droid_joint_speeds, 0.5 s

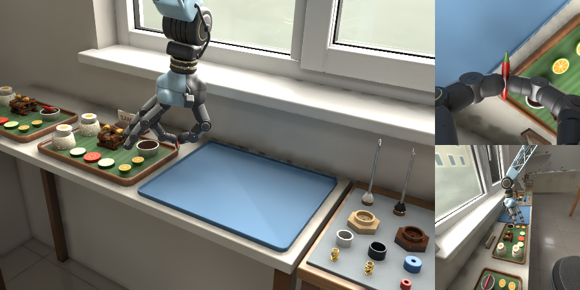R joints 35 55 25 93 -25 43 -127, 727 -189 869, -7 9 -99, -61 79 12, 1, tips 0 -15 158, 30 112 167, 0 9 160, -30 112 167. Torso joints 585. Camera -68 -688 1336, 80 39 -45, 45 -89 2

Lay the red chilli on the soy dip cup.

[-0.07, 0.01, 0.12, 0.04, -0.20, 0.08, -0.40, 1.00, 0.000, 0.000, 0.000, 0.000, 0.000, 0.000, 0.000, 0.000, 0.000, 0.000, 0.000, 0.000, 0.000]
